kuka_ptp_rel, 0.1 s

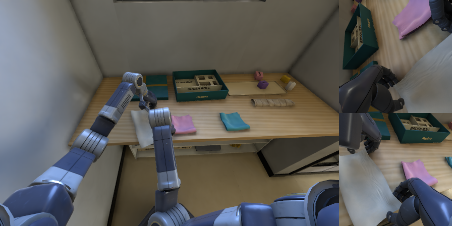R joints -77 45 59 94 -48 -92 52, 459 32 869, -8 38 -92, 73 -61 -31, 39, tips 15 20 125, 21 73 125, 4 74 125, -13 74 122, -28 76 109. L joints 7 62 -40 50 40 -79 -53, 654 103 870, 15 38 -91, -35 88 31, 38, tips 15 -20 124, 21 -73 125, 4 -73 125, -12 -74 122, -28 -75 109. Torso joints 555. Base. Camera 113 -3 1415, 67 -4 -74, -5 -100 0

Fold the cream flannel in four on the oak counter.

R: PTP_REL {A1 0.16, A2 0.21, A3 -0.16, A4 0.08, A5 -0.13, A6 -0.21, A7 -0.18}
R: GRIP(38.3)
L: PTP_REL {A1 -0.08, A2 0.33, A3 0.37, A4 -0.43, A5 0.69, A6 -0.01, A7 -0.78}
